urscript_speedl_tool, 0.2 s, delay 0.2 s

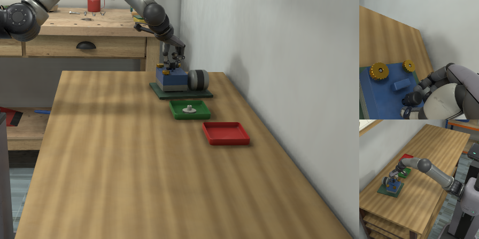R -5 449 1782, 0 100 0, 73 0 68, 16, tips 12 19 105, 13 59 106, 5 36 62, -9 34 56. Base. Camera 549, 1 34 94, 100 -4 0

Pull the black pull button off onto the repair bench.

speedl(in_tool([-0.001, -0.001, 0.000, 0.00, 0.00, 0.00]), a=5)
rq_move(255)
set_thumb([0.000, 0.007, 0.000])
set_index([0.000, -0.015, 0.001])
set_middle([0.000, 0.000, 0.000])
set_ring([0.000, 0.000, 0.000])
set_base([0.000, 0.000, 0.00])
